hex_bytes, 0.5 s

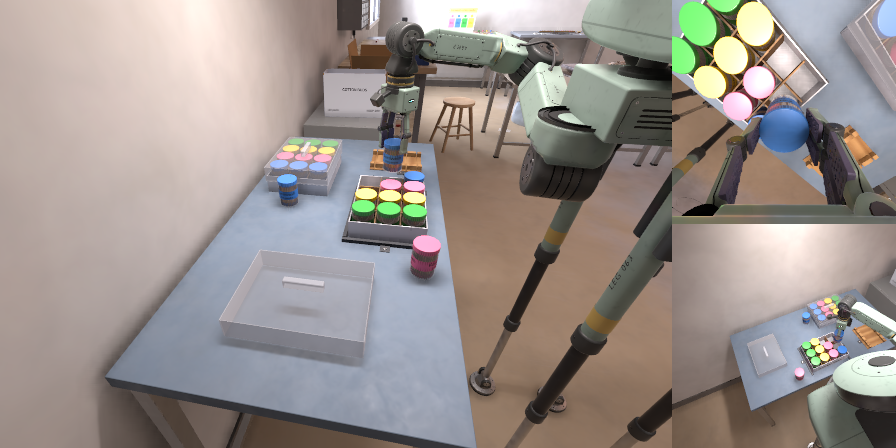R 153 335 840, 0 100 0, -57 0 82, 54. Base. Camera 506, -1 58 82, 100 1 0

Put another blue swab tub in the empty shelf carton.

8077ED98E80080080090A800800800
